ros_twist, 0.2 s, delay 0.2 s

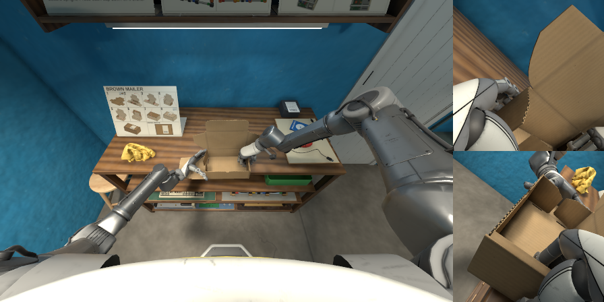R 581 -112 837, 0 -7 -100, 0 100 -7, 3, tips 17 40 133, 24 59 133, 7 60 132, -11 61 130. L 569 92 861, -1 -100 -8, -100 1 1, 104, tips 6 33 120, 26 -132 120, 6 -132 123, -12 -132 119. Base. Head 0 52. Camera 129 0 1546, 61 0 -79, 0 -100 0

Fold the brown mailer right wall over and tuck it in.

right_twist: {linear: {x: 0.002, y: 0.001, z: 0.003}, angular: {x: 0.11, y: 0.00, z: -0.01}}
right_gripper: {position: 0.005}
right_thumb: {thumb_x: 0.002, thumb_y: -0.048, thumb_z: 0.018}
right_index: {index_x: 0.002, index_y: 0.023, index_z: 0.005}
right_middle: {middle_x: 0.000, middle_y: 0.018, middle_z: 0.005}
right_ring: {ring_x: 0.000, ring_y: 0.012, ring_z: 0.003}
left_twist: {linear: {x: 0.000, y: 0.000, z: 0.000}, angular: {x: 0.00, y: 0.00, z: 0.00}}
left_gripper: {position: 0.104}
left_thumb: {thumb_x: -0.005, thumb_y: 0.000, thumb_z: 0.003}
left_index: {index_x: 0.000, index_y: 0.000, index_z: 0.000}
left_middle: {middle_x: 0.000, middle_y: 0.000, middle_z: 0.000}
left_ring: {ring_x: 0.000, ring_y: 0.000, ring_z: 0.000}
cmd_vel: {linear: {x: 0.000, y: 0.000}, angular: {z: 0.00}}
head: {pan: 0.00, tilt: 0.00}
